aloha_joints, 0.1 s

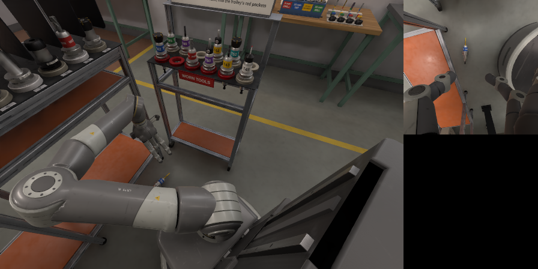R joints -57 72 -82 113 -77 -91 -36, 556 2 569, 0 0 -100, -99 -16 0, 61, tips 0 -43 176, 30 124 157, 0 41 178, -30 122 159. Torso joints 432. Base. Head -40 52. Camera -2 108 1294, 47 -40 -79, -64 -77 0
[-0.987, 1.263, -1.434, 1.971, -1.338, -1.589, -0.622, 0.40, 0.000, -0.043, 0.176, 0.030, 0.124, 0.157, 0.000, 0.041, 0.178, -0.030, 0.122, 0.159, 0.432, 0.000, 0.000, 0.000, -0.699, 0.908]

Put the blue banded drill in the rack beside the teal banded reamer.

[-0.990, 1.256, -1.445, 1.970, -1.345, -1.598, -0.615, 0.41, 0.000, -0.044, 0.176, 0.030, 0.124, 0.157, 0.000, 0.042, 0.178, -0.030, 0.126, 0.156, 0.406, 0.000, 0.000, 0.000, -0.700, 0.908]
